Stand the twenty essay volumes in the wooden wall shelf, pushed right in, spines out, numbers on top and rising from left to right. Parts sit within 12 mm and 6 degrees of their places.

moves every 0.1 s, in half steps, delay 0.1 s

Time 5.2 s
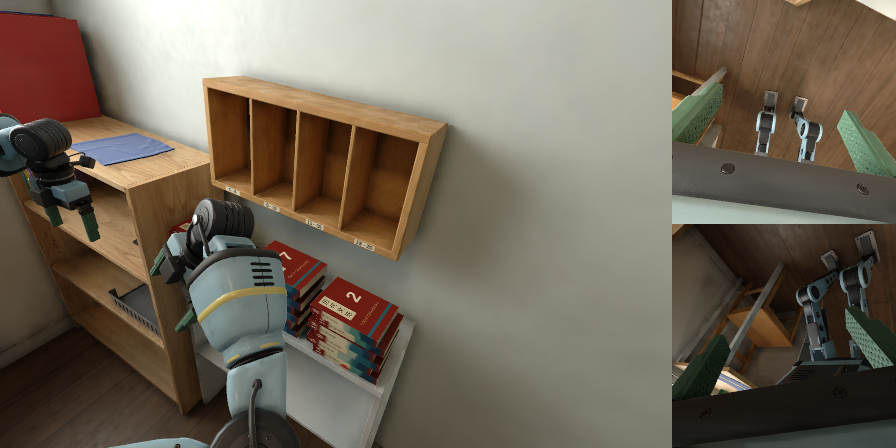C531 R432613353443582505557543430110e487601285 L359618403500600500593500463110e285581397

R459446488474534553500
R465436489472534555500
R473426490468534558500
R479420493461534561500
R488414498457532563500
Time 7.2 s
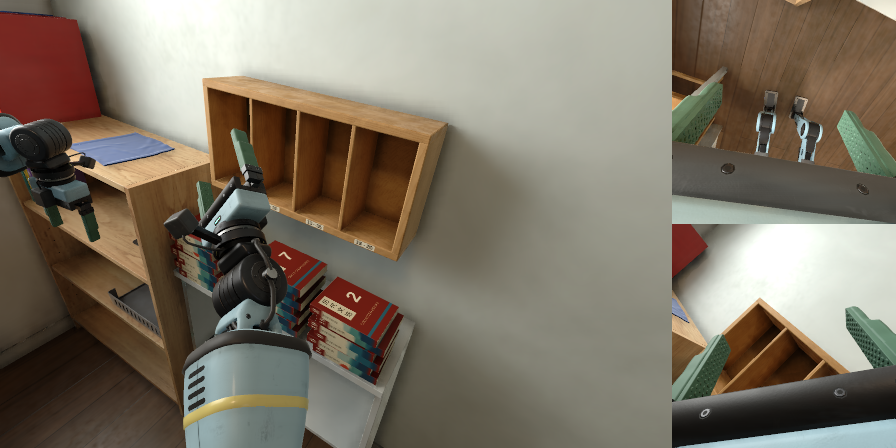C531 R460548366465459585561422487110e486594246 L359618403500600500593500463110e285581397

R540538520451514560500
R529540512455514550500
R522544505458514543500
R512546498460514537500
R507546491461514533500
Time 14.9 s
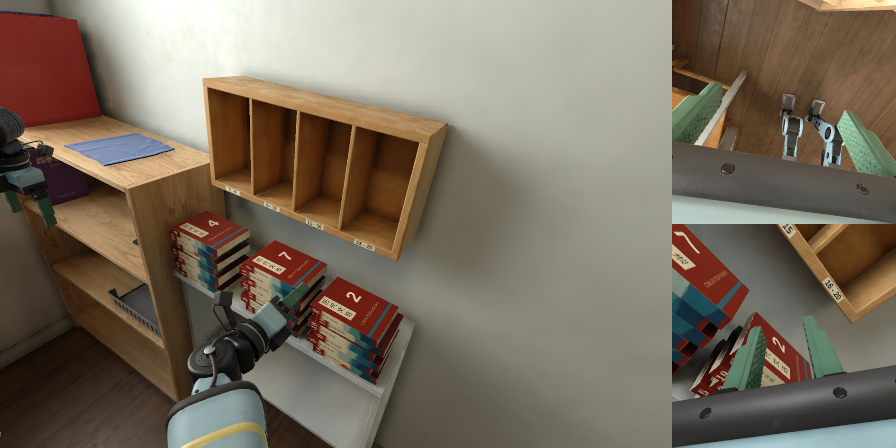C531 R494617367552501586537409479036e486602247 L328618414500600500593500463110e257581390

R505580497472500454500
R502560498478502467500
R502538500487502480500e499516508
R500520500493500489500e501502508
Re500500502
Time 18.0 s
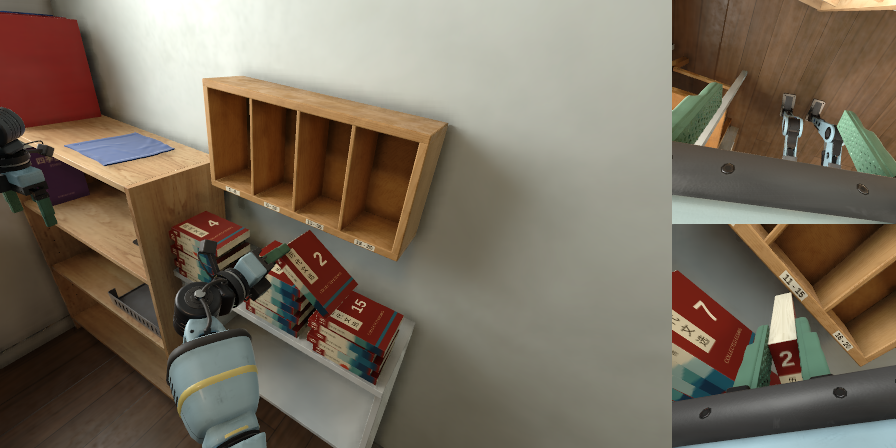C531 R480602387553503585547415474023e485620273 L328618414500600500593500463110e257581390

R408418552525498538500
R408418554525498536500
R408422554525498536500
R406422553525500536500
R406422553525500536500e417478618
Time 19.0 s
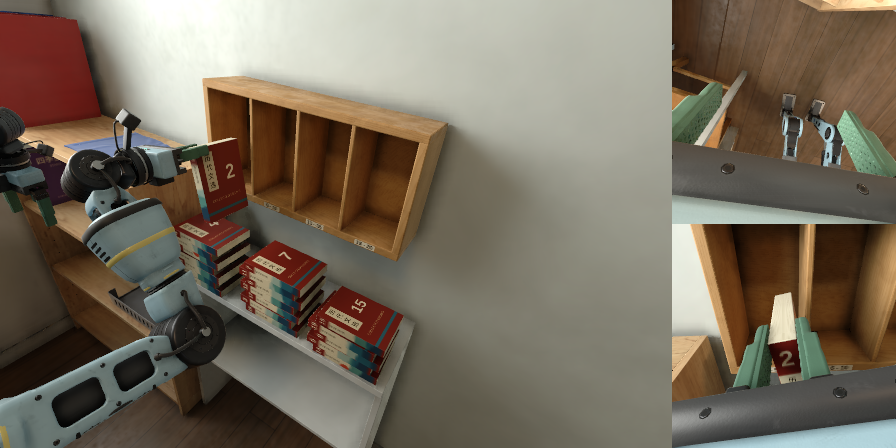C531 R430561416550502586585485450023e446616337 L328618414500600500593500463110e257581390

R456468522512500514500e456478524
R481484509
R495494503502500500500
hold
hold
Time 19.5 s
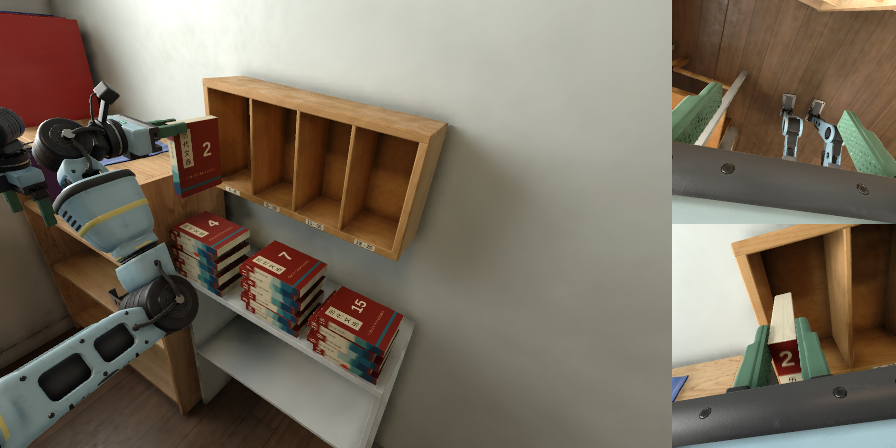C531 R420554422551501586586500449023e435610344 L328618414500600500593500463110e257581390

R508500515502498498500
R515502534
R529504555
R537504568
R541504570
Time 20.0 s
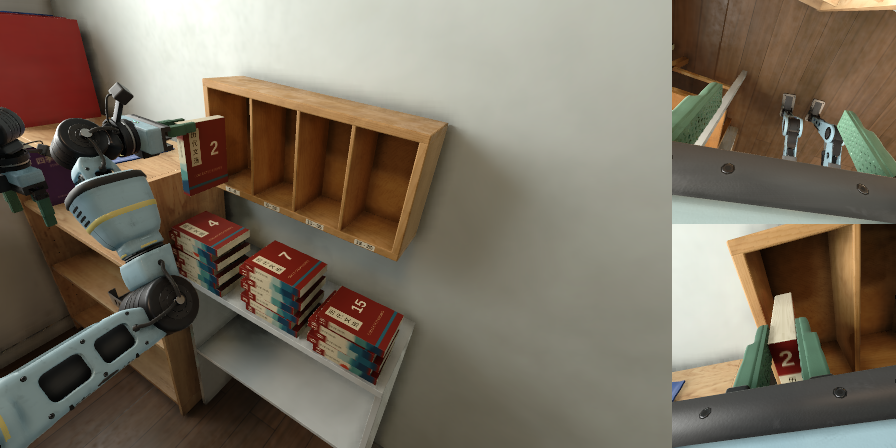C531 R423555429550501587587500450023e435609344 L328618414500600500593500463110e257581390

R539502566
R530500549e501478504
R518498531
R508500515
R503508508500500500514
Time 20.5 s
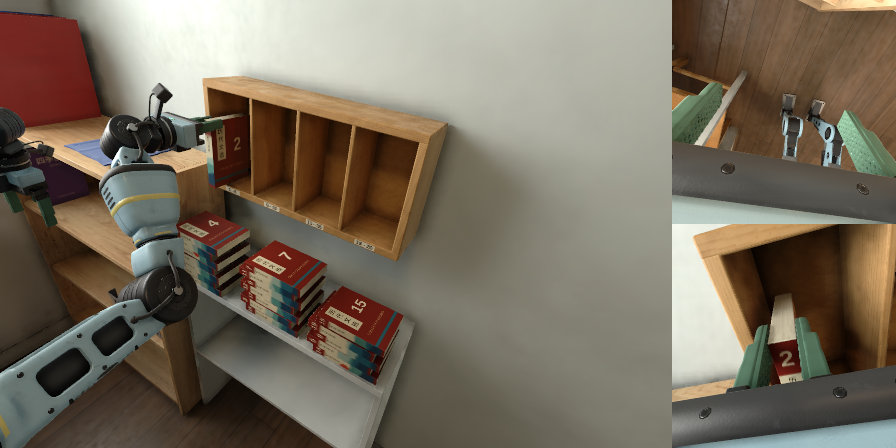C531 R432556444550501587587500450023e434605345 L328618414500600500593500463110e257581390

R500508502500500500513
hold
hold
R500502498
R489508480
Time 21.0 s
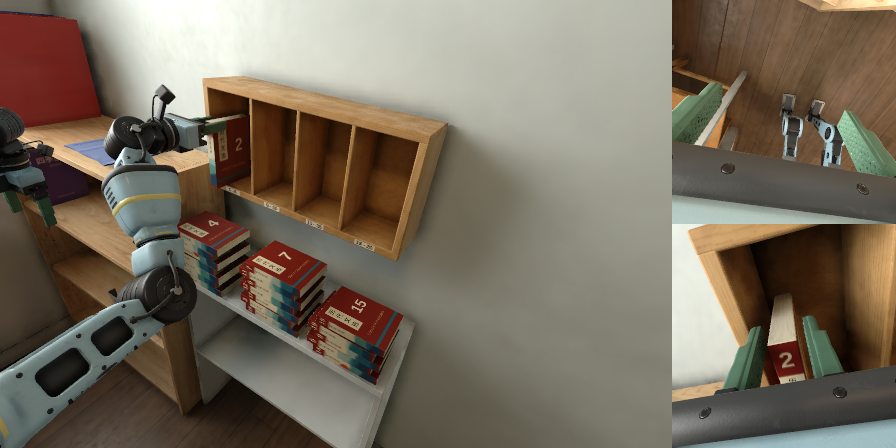C531 R433557445550501587587500450036e434605345 L328618414500600500593500463110e257581390

R479516461
R486528454502500500500
R504538458
R518538472
R524528489
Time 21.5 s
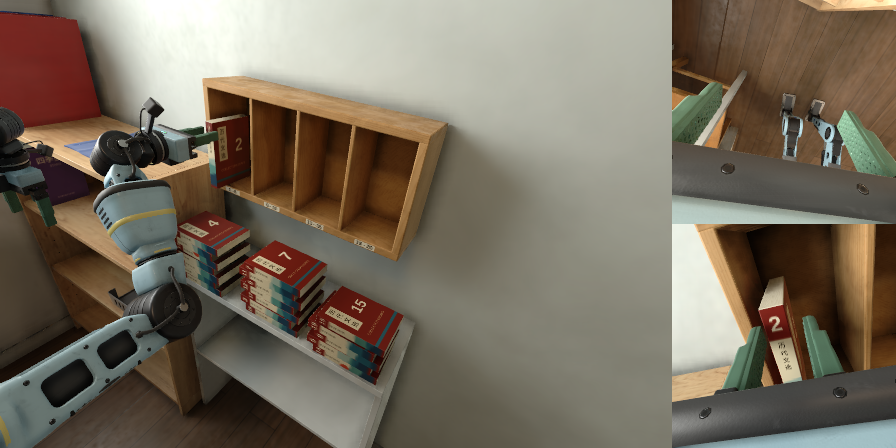C531 R430562436550500587587501450036e437614342 L328618413500600500593500463110e257581390

R524516514
R524506534
R522500542e501478506
R523500540
R520500529
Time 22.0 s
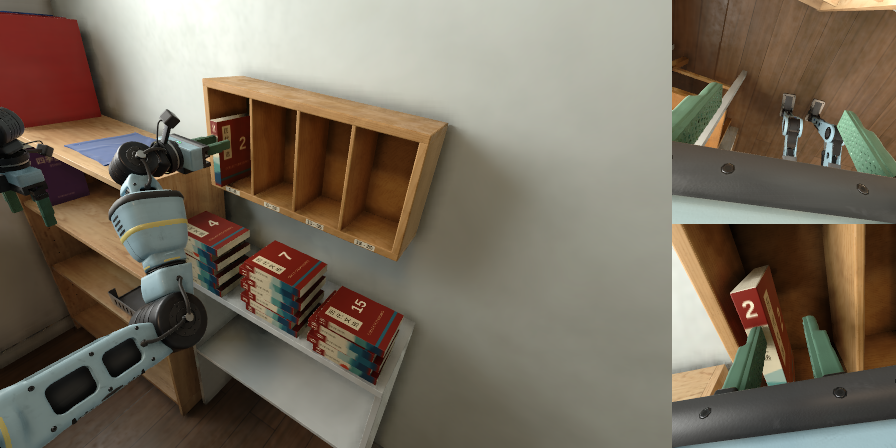C531 R436566440550500587587501450036e439615341 L328618413500600500593500463110e257581390

R511500520
R505500509
hold
R504500503
hold
R502500500
R495500489
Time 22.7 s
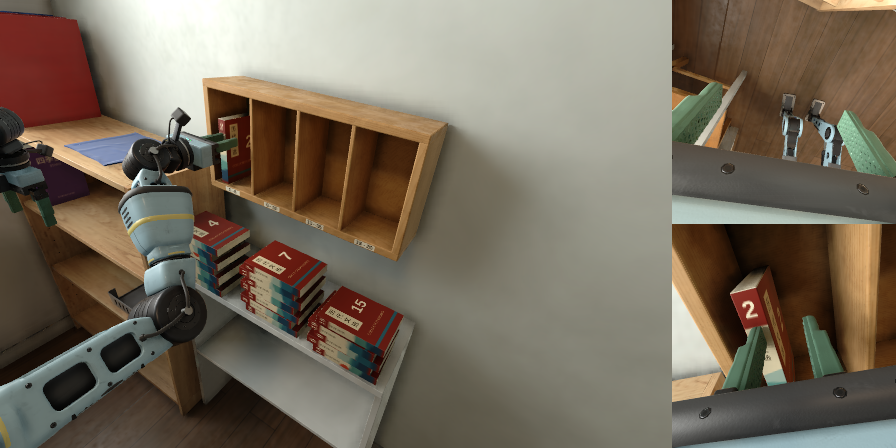C531 R439566444549500587587501451036e439613342 L328618413500600500593500463110e257581390

R488500472498502498500
R478504444494500487500
R472514423486500472500
R473542415476500456500e550530463
R477570416468500443500e561530452
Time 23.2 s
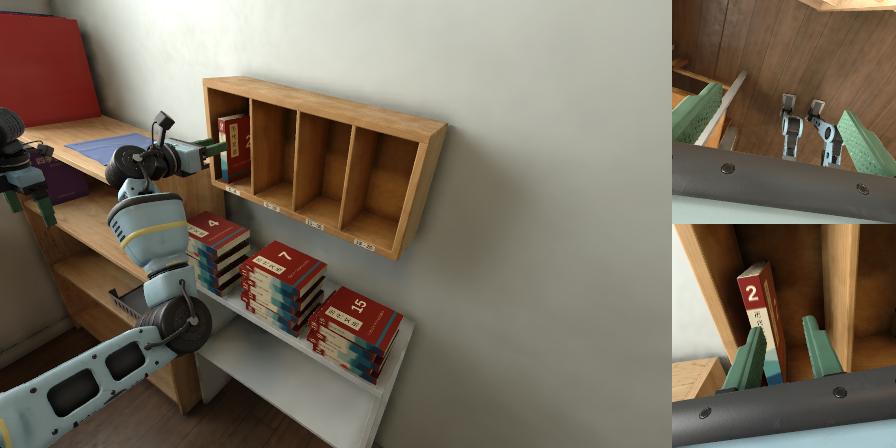C531 R435567434550500587586489451036e443617339 L328618414500600500593500463110e257581390

R481594421462500436500e562534444
R482604427462500436500e557532441
R485610435464500436500e553526441
R490616440464500436500e548522442
R495622447462500436500e540520445
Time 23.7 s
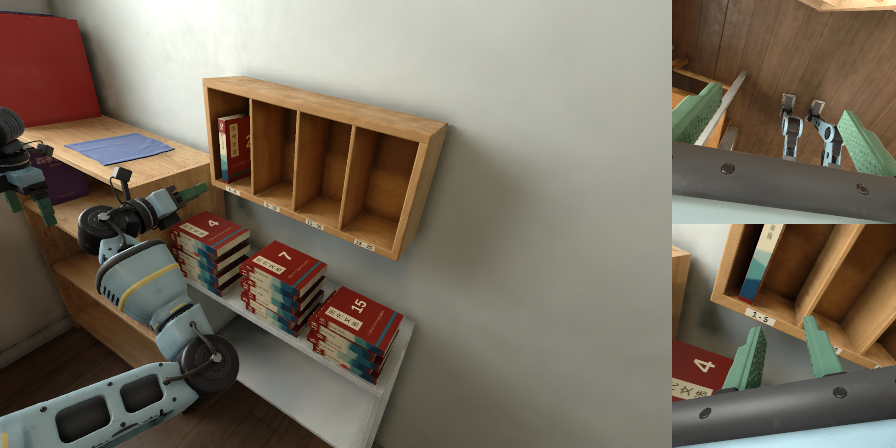C531 R429591413549499587564432464036e458625324 L328617414500600500593500463110e257581390

R498622455462500436500e533518450
R504622468464500438500e526514455
R511614481468500443500e519512464
R510588489476500456500e512508475
R507558495484500473500e506504487
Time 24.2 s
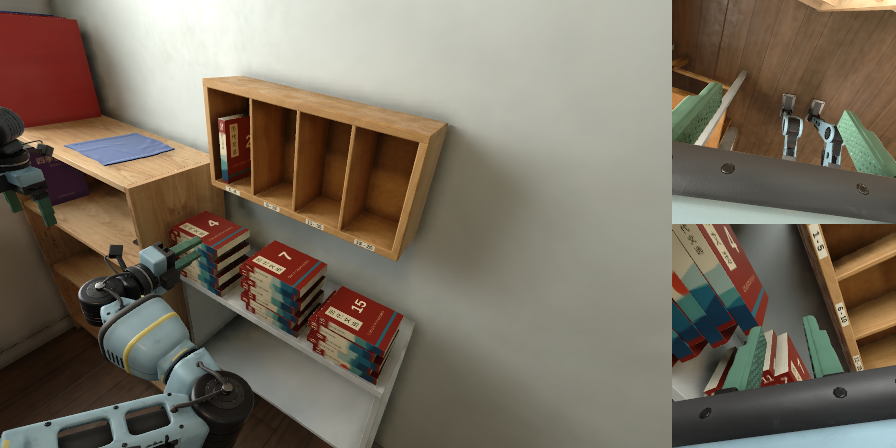C531 R430623402548500587513401492036e467630311 L328617414500600500593500463110e257581390

R504530499490500486500
hold
R500500500
hold
hold
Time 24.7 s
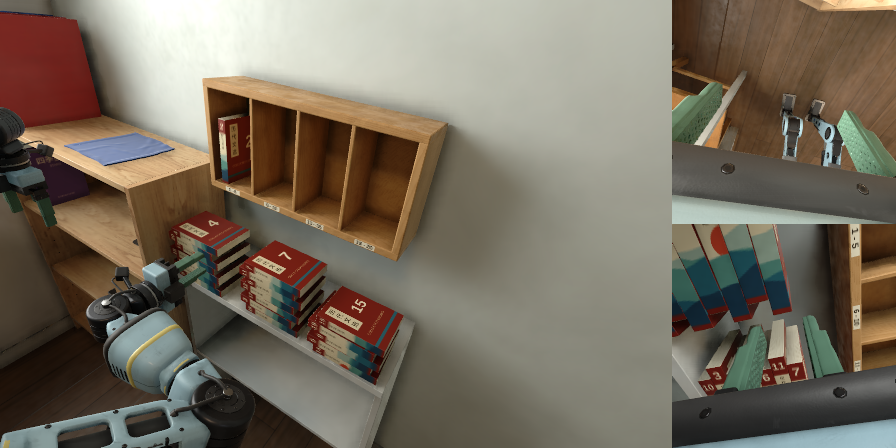C531 R431631402548500588500400500036e468630309 L328618414500600500593500463110e257581390

hold
R505500519
R513500536
R521500549
R527500554
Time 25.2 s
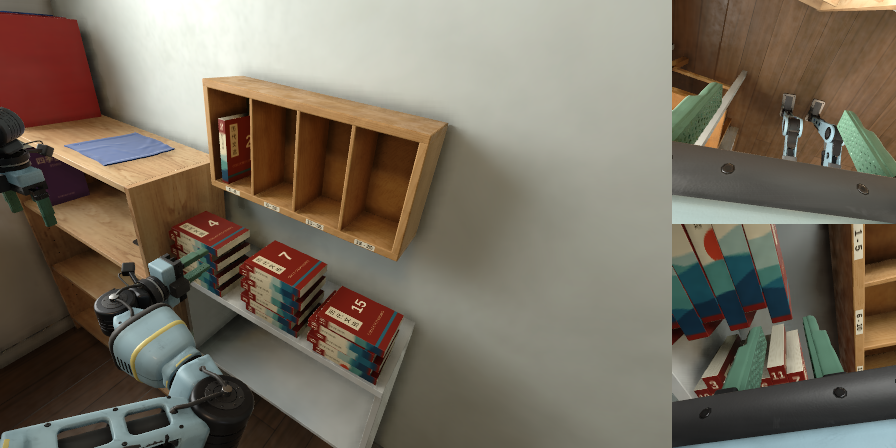C531 R433631407548500588501400500036e467630311 L328618414500600500593500463110e257581390

R527498550
R524498542e498486514
R516500529
R510500518500500500464
hold
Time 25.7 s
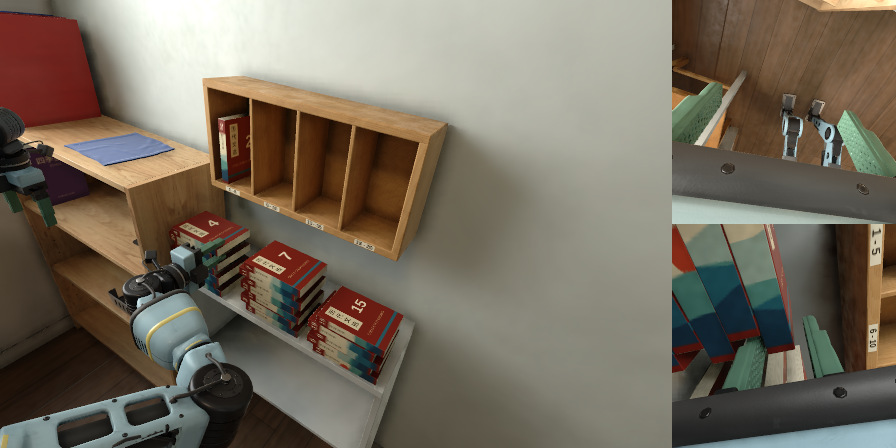C531 R439630418548500587501400500034e466628314 L328618414500600500593500463110e257581390

hold
hold
R500498500
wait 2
R497488494
R491476489502500502500
R490462486512500518500
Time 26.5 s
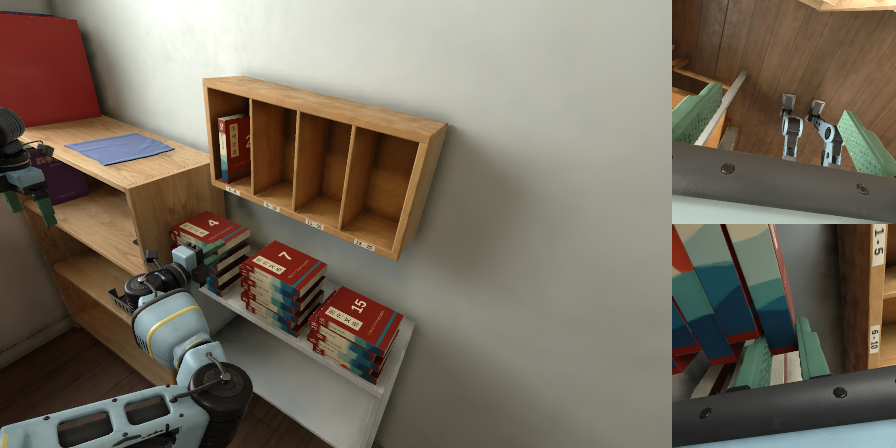C531 R439630418549501587500400501023e466627314 L328618414500600500593500463110e257581390

R490454484522500533500
R488448486530500549500e494510501
R485446490534502557500e489512507
R483446492538502562500e482518510
R483448494538500562500
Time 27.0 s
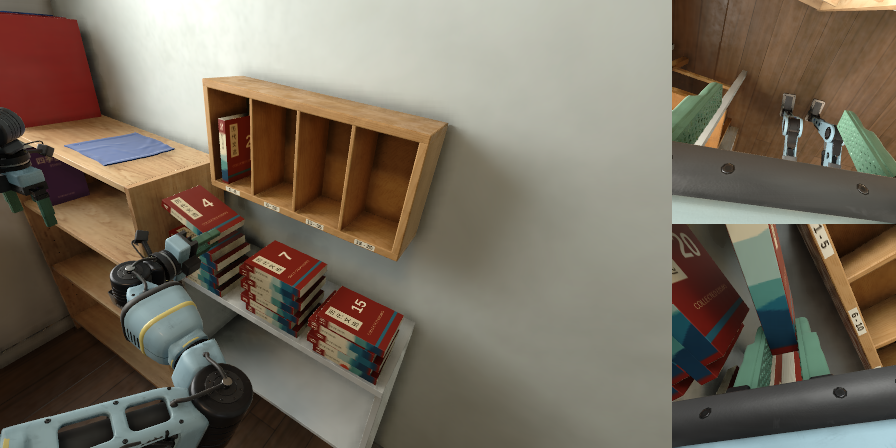C531 R436618414549501587533407482023e465629315 L328618414500600500593500463110e257581390

R486448498536500562500
R488448500536500562500
R488450502538500562500e467518520
R489452505538500562500
R489452507534500557500
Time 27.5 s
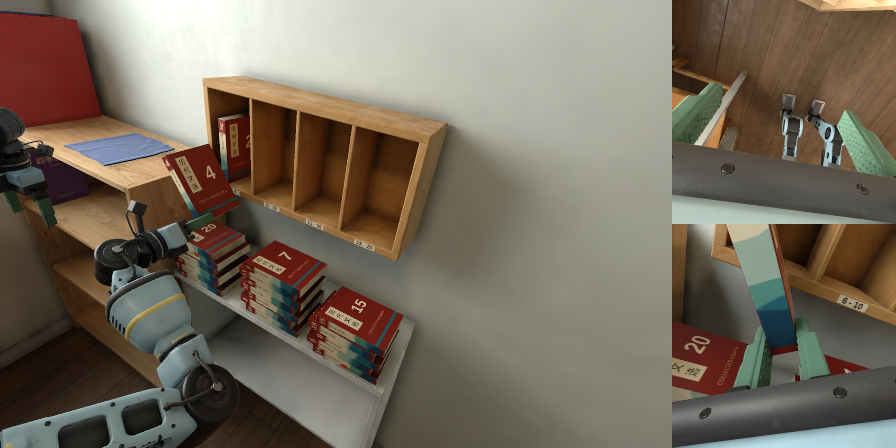C531 R432605414550501587576451457023e457635319 L328618414500600500593500463110e257581390

R489456505531500553500
R492466503525500540500e471508518
R496478501518500527500
R498488502
R498494500504500503500
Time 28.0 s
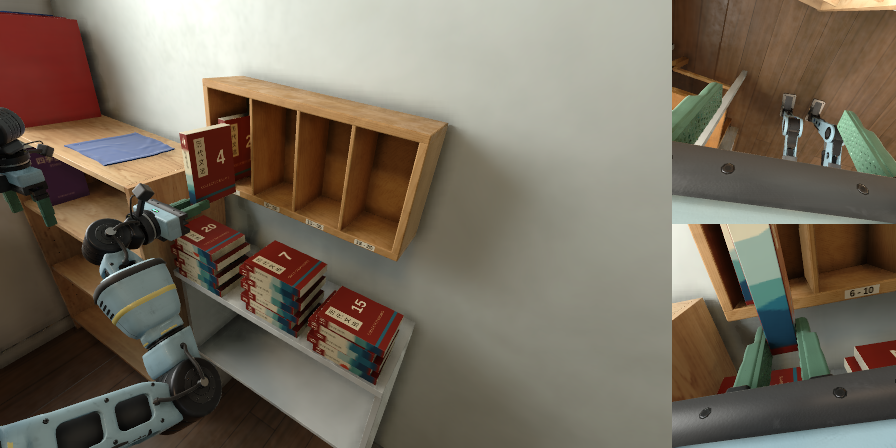C531 R430595415550501586586499450023e449638324 L328618414500600500593500463110e257581390

hold
hold
R510498516
R521498535
R532498557
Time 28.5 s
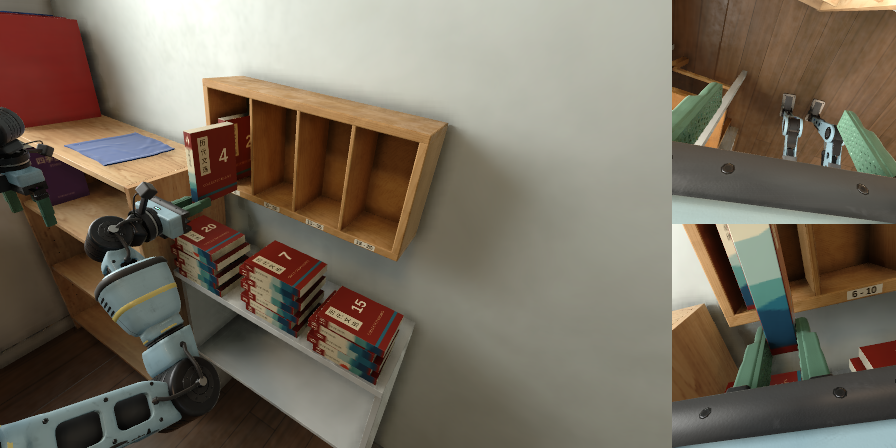C531 R431595418550501586586501450023e448638324 L328618413500600500593500463110e257581390

R537498568e502474516
R541498570
R539500566
R529500551
R518498533
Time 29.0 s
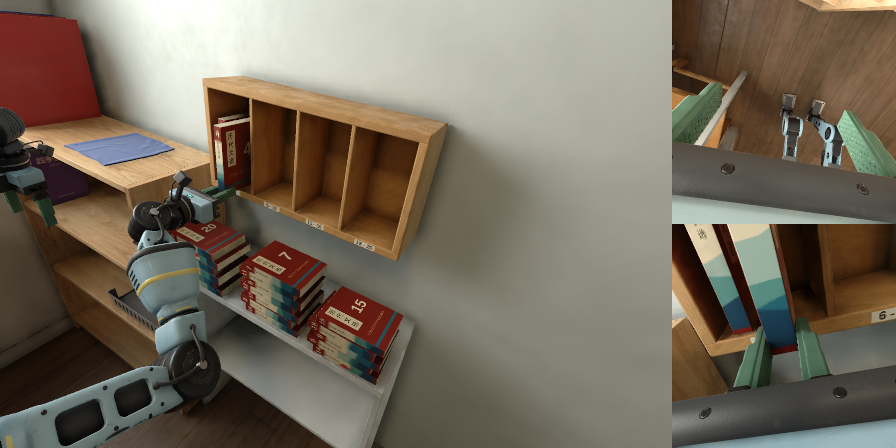C531 R441595435550501586586500450023e447632329 L328618414500600500593500463110e257581390

R508502517
R503508506500500500515
R500506502500500500513
R500502500
hold
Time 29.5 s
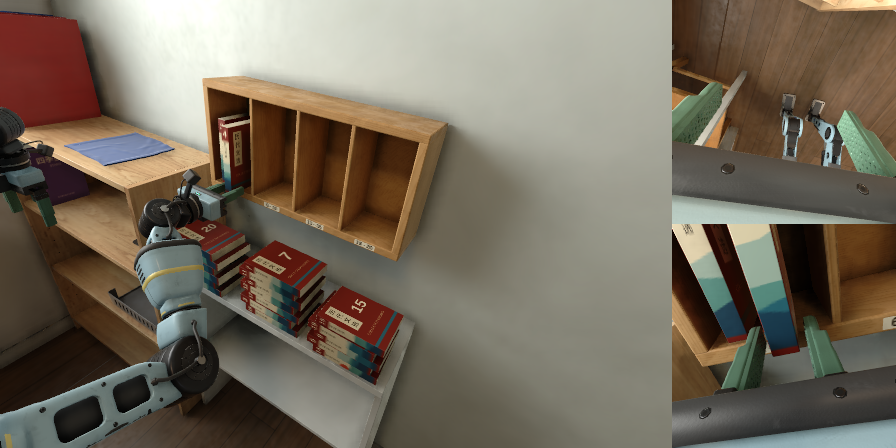C531 R443596439550501586586501450036e446631330 L328618413500600500593500463110e257581390

R499502496
R489496478
R477490462e510508489
R467482465e502500498
R462476481
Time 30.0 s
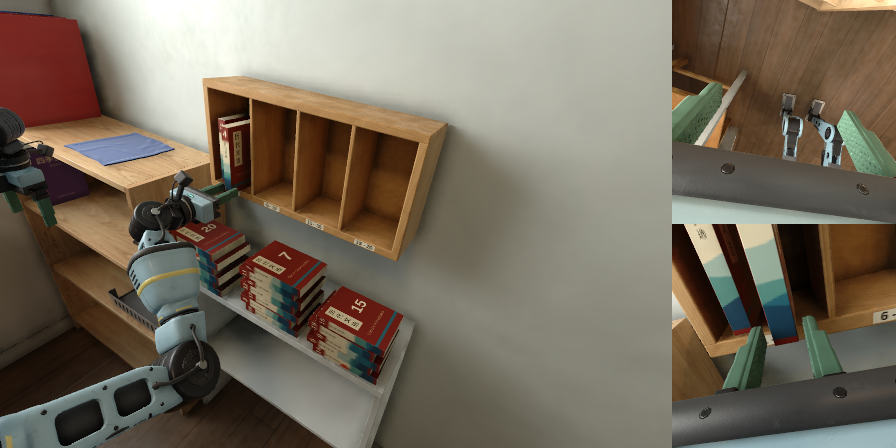C531 R440595433550501586586500450036e447633329 L328618413500600500593500463110e257581390

R468476500500500500500
R478482513
R500490526
R517496537
R524500542
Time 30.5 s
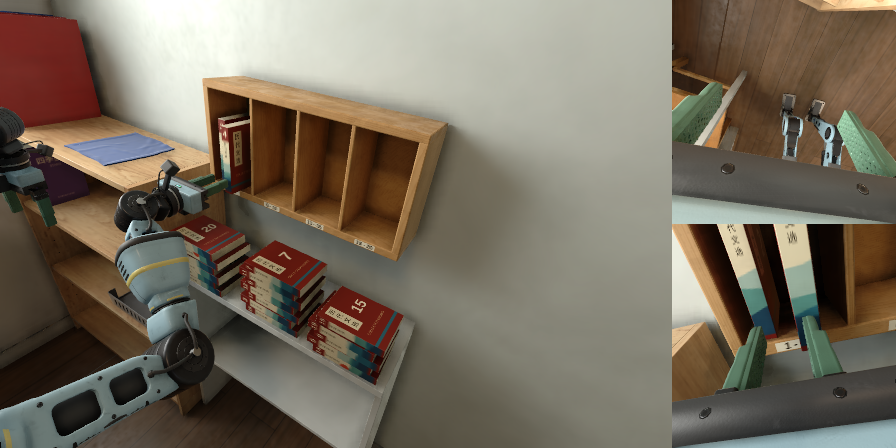C531 R435590436550501586586500450036e444630333 L328618413500600500593500463110e257581390

R524500542
R518500531
R509500519
R505500509
hold
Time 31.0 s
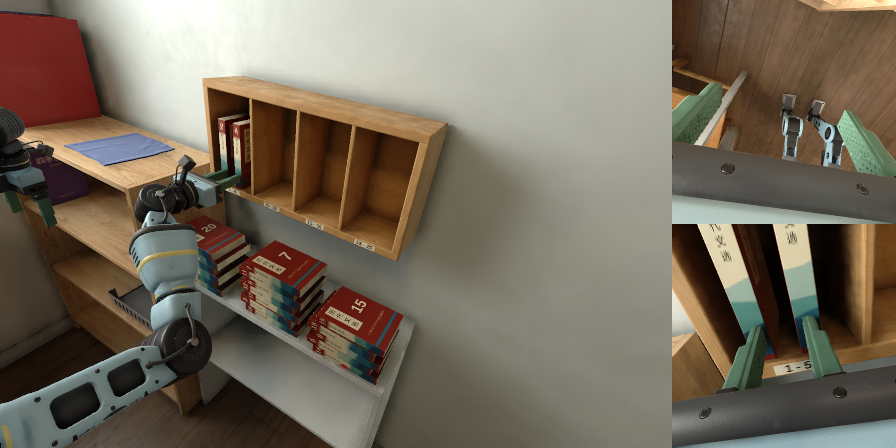C531 R439590444550501586586500450036e442626335 L328618413500600500593500463110e257581390

hold
R493500489e509500495
R490502472500500498500
R499512447495500493500
R516528426490500484500
R535540408484500471500
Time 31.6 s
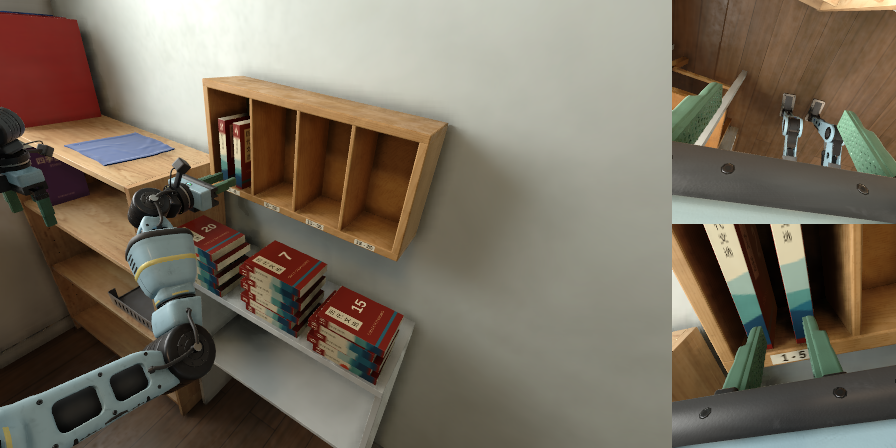C531 R438591438550501586586498450036e445629332 L328618414500600500593500463110e257581390

R549550398478500458500e590522408
R555552397472500452500e595506396
R559556395471500447500e590496387
R561556397469500447500e583486380
R565558400467500445500e576472373
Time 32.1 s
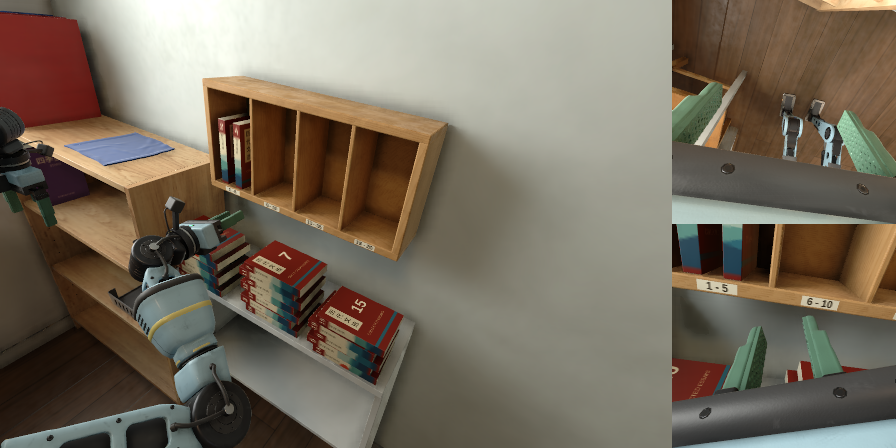C531 R450604411550500587578457455036e467633308 L328618414500600500593500463110e257581390

R568556403466500443500e567460370
R570558405466500441500e555450370
R573558411466500441500e544442375
R576556418466500441500e530436385
R580556430468500443500e518438402
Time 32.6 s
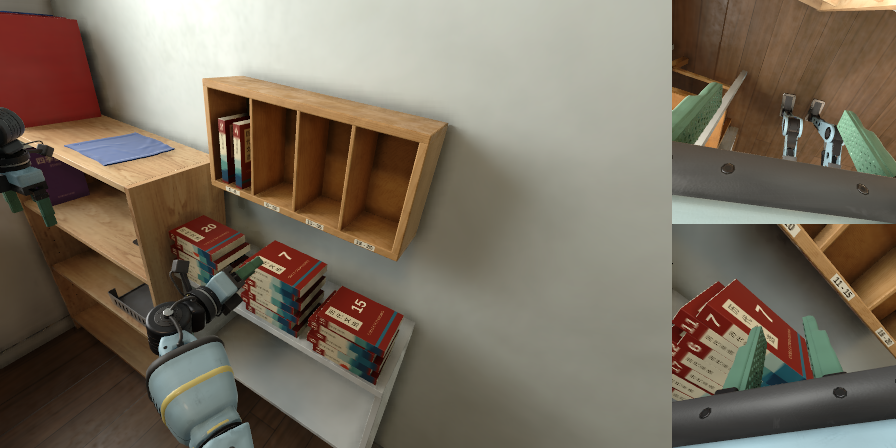C531 R469619386550500587542413476036e484622273 L328618413500600500593500463110e257581390

R579550442469500445500
R562538460476500458500
R540526477484500473500
R519514491
R506504497
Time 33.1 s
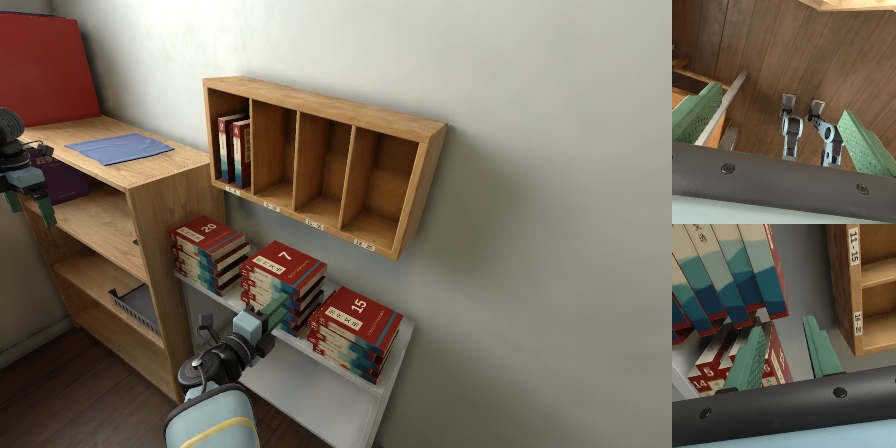C531 R486631372549500587502400500036e486610255 L328618413500600500593500463110e257581390

R502500498500502500500
R500500500
R500500502500500500500
hold
R500498500
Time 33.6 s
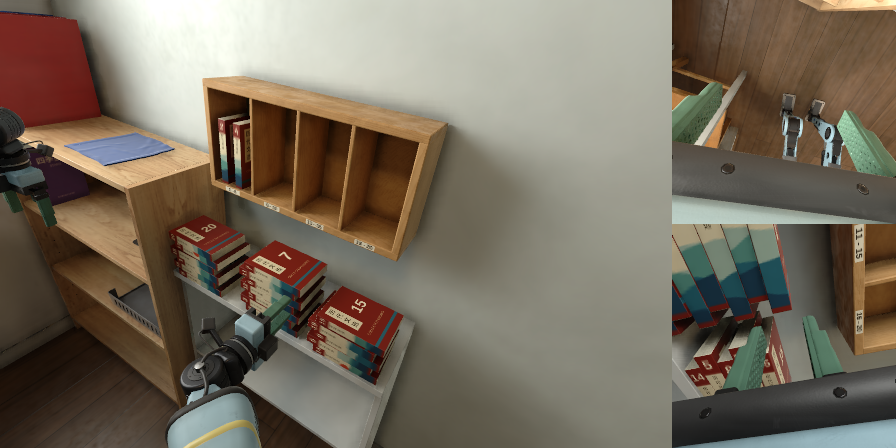C531 R487631372550501587500400501036e486610255 L328618414500600500593500463110e257581390

R502498502
R506500517
R513502536500502500500
R523502550
R529500555
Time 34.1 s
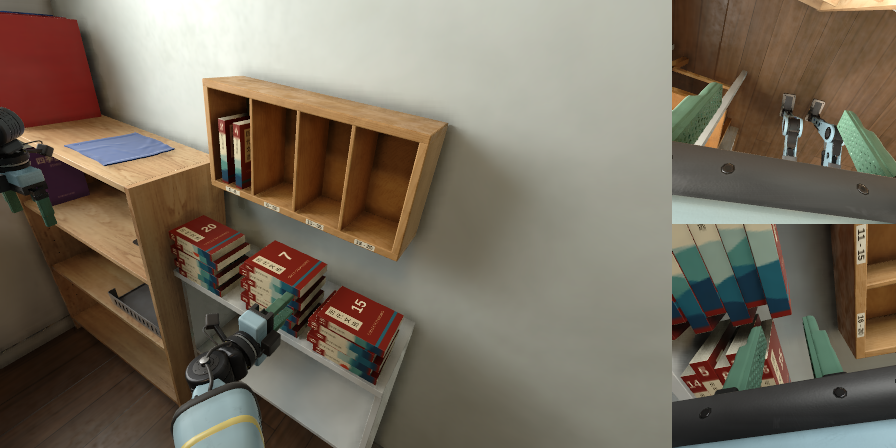C531 R488631375550500587500400500036e486612258 L328618413500600500593500463110e257581390

R529498551
R524498542
R516500529
R510500518500500500464
R505500507
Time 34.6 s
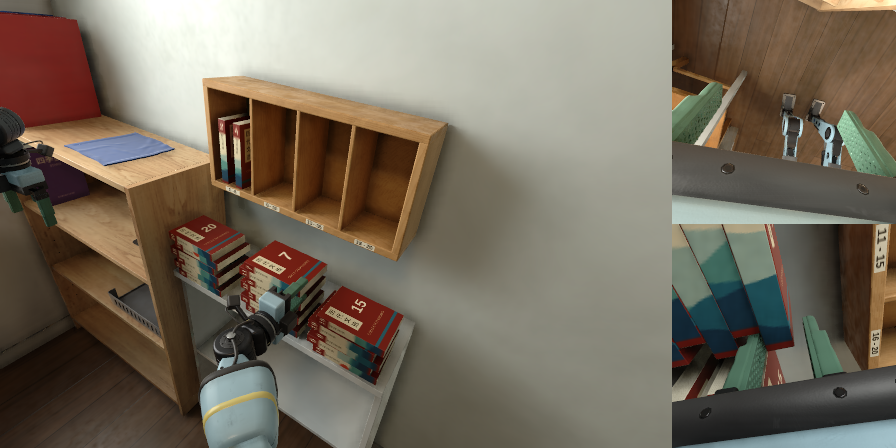C531 R495631388550500586500400500036e486617266 L328618414500600500593500463110e257581390

hold
hold
hold
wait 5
R497486494
R490474486502500502500
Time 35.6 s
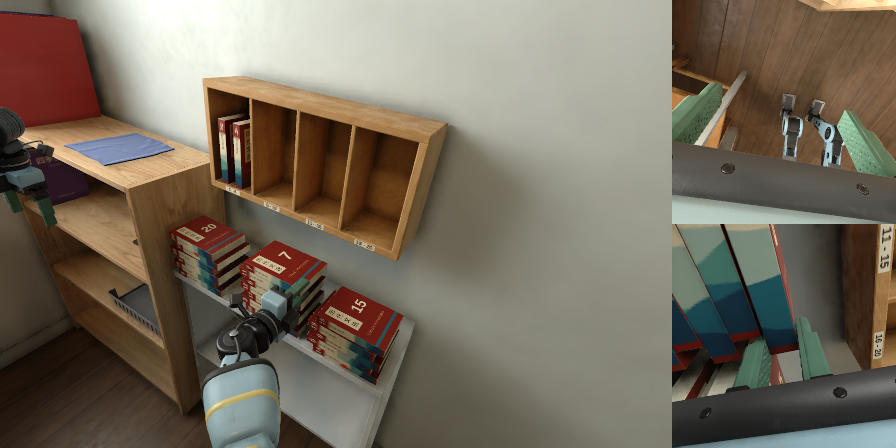C531 R496631389550501586500400501024e486618267 L328618414500600500593500463110e257581390

R479462475510500516500
R466456467522500531500e505476477
R452448481530500547500
R443444504536500558500
R436446525538498564500
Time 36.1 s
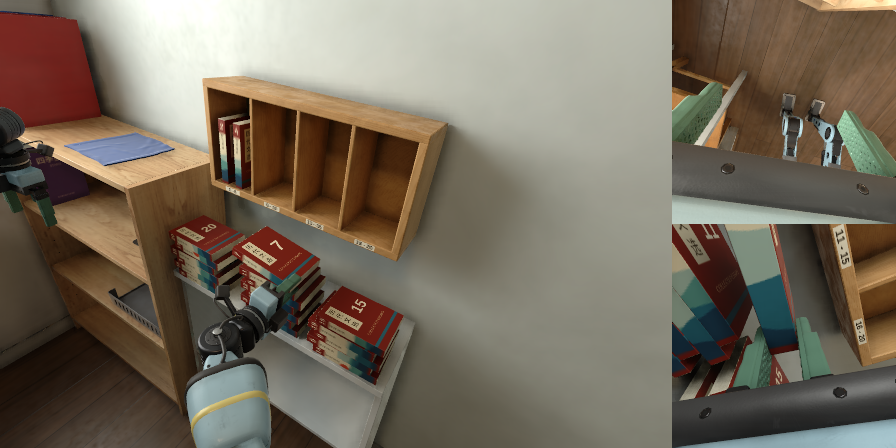C531 R489622383551501586520403489024e487613263 L328617413500600500593500463110e257581390

R432448535538498562500
R432446539538498562500e484540570
R430448539538498562500e477540580
R428448540538498560500e470542585
R426448540538498560500
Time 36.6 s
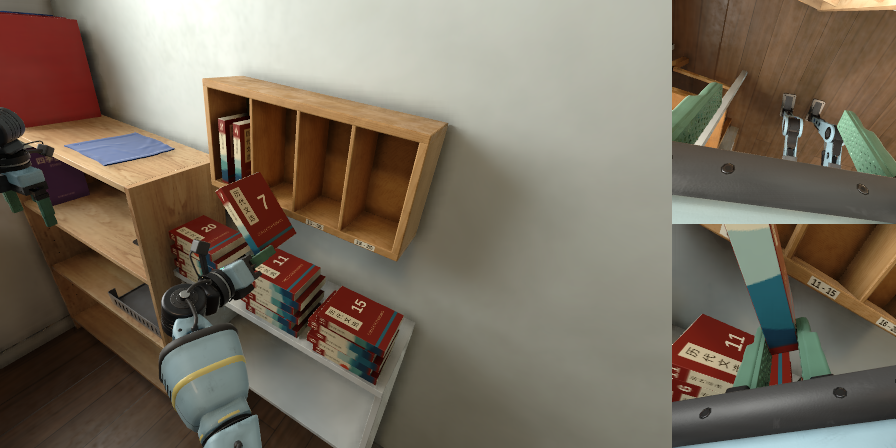C531 R471608391550501587569439461024e483623279 L328618414500600500593500463110e257581390

R428450540536500560500
R432456537533500555500
R447466529527498540500
R465476519519498525500e470510542
R483488508509500511500
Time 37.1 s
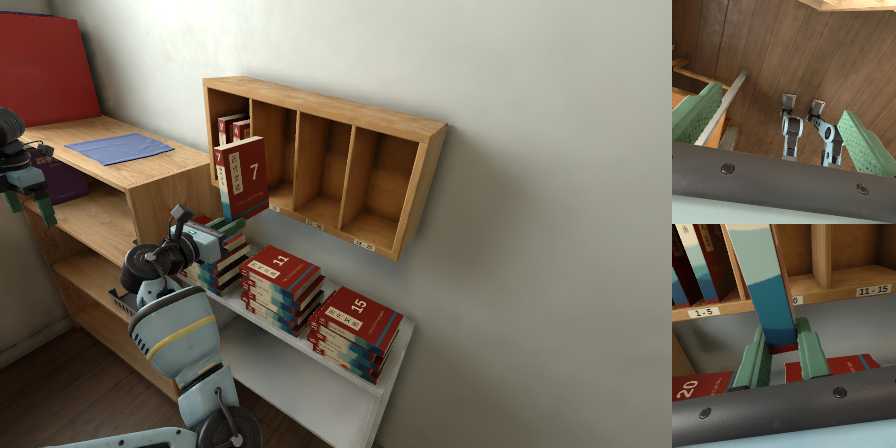C531 R453597402550501587587494450024e470634303 L328618414500600500593500463110e257581390

R494494501504500503500
R500498500
hold
R501498504
R511498520
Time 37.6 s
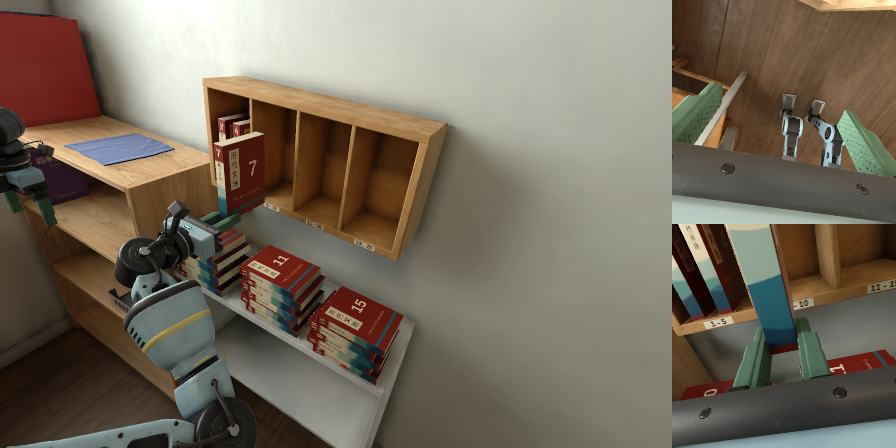C531 R451595403550500587587500450024e468634305 L328618414500600500593500463110e257581390

R523500538
R535500555
R539498568
R540498572e492482531
R537500566e492480529
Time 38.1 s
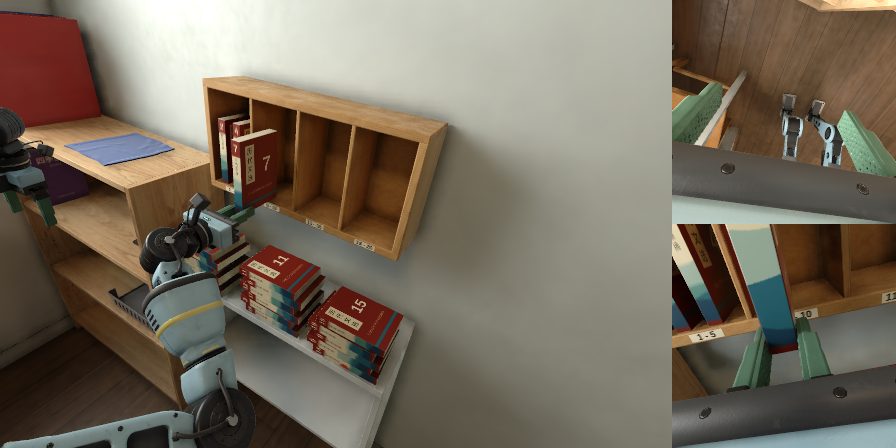C531 R458595414550500587587500450024e467632310 L328618414500600500593500463110e257581390

R528500548
R518498531
R510502516
R505506507500500500514
R500506502500500500512
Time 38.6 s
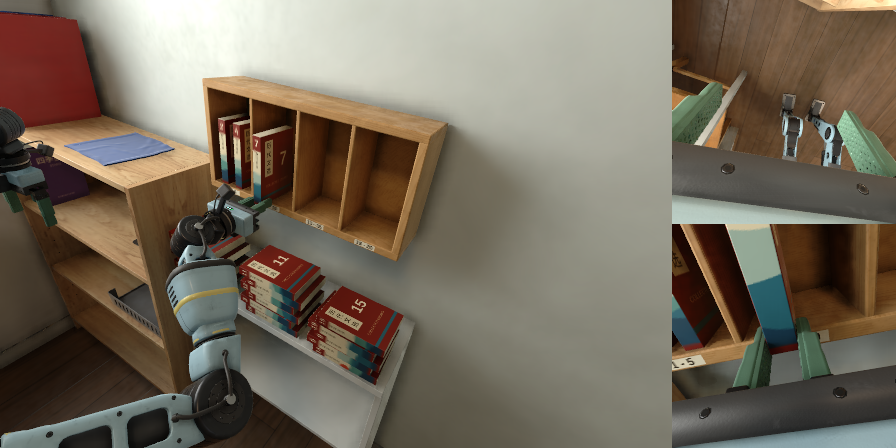C531 R465596426550500587587500450024e465629315 L328618414500600500593500463110e257581390

hold
hold
R499502496
R489496478
R480490459
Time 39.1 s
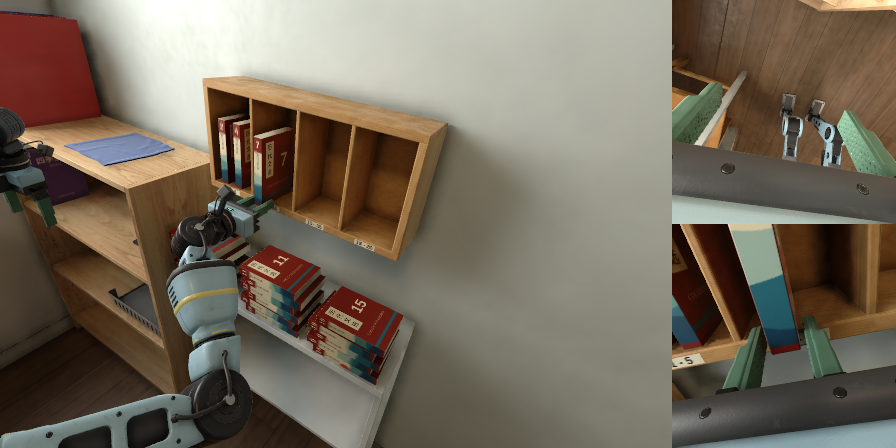C531 R465597426550500587587500450036e465630314 L328618414500600500593500463110e257581390

R487480452
R502474456
R516474472e521484483
R522480489e518482490
R524488514e505486505
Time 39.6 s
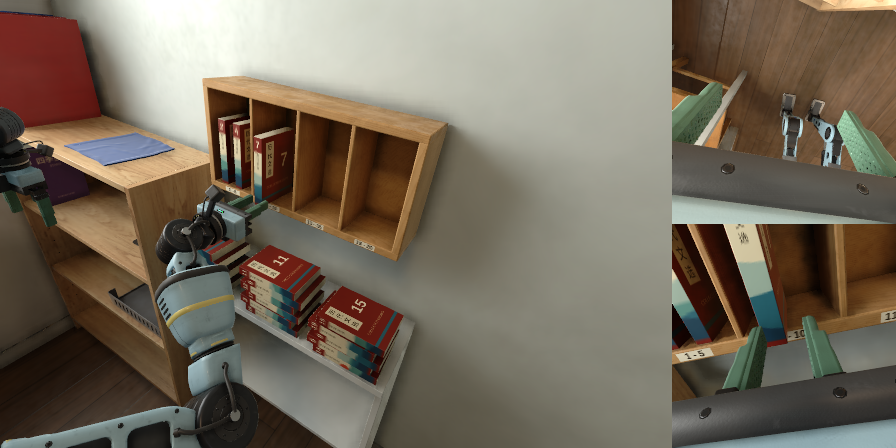C531 R463592416550500587587500450036e469629309 L328618413500600500593500463110e257581390

R526496534e494490515
R524500544e489490523
R522500542e491488521
R518502531
R511500520
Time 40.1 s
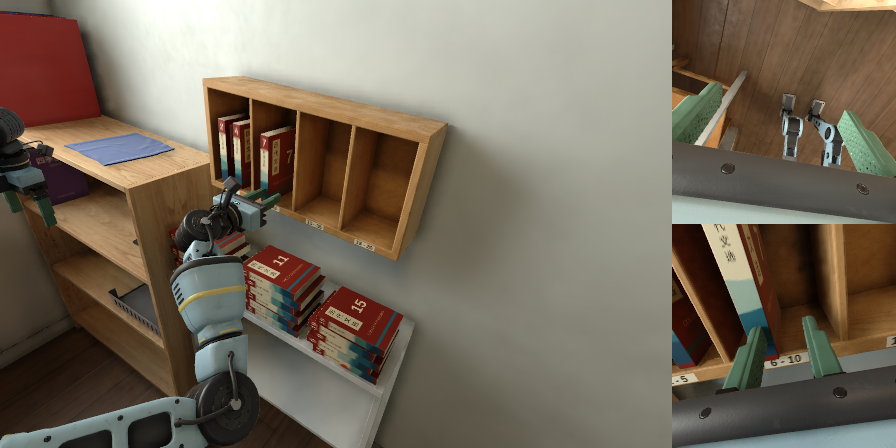C531 R470590423550500587587500450035e468626313 L328618413500600500593500463110e257581390

R507500509
R502500502
R502500502500502500500
hold
hold
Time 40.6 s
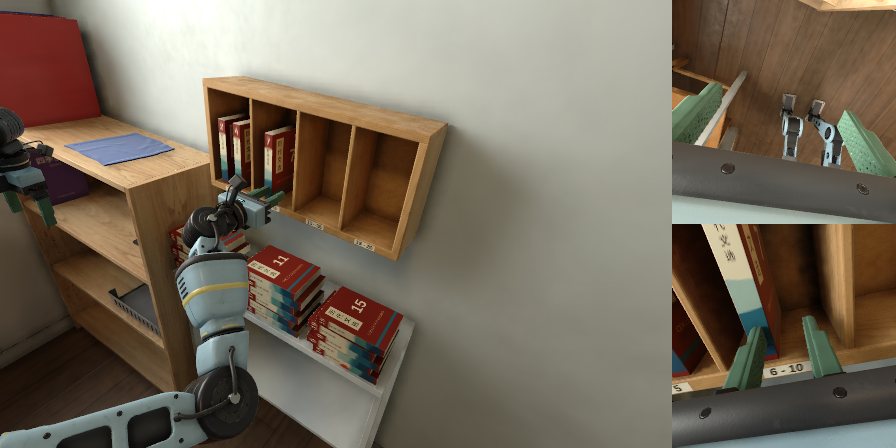C531 R471590426550501587587500450035e467625314 L328618413500600500593500463110e257581390

R495500489
R486500472498500498500
R468504451492500487500
R459510436484500471500
R453532433476500454500e531496454
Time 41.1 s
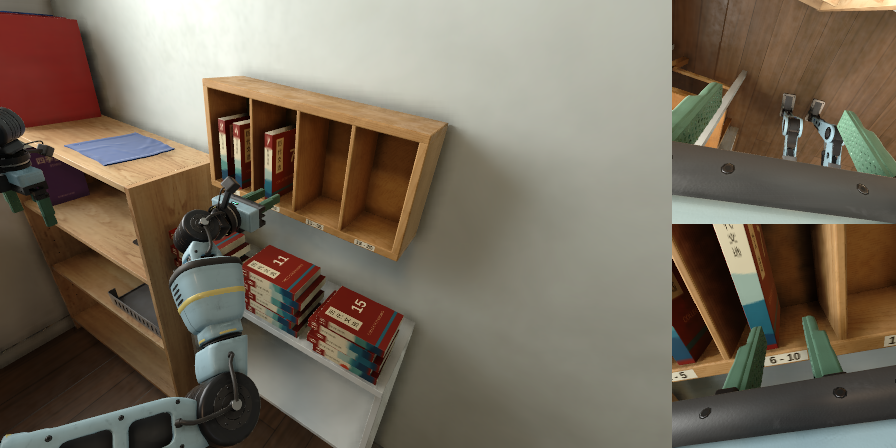C531 R468591420550501587586495450036e469627311 L328618414500600500593500463110e257581390

R453552435468500443500
R456568439464500438500
R459576446462498436500
R464582453464498436500
R468584457464500436500e512502469
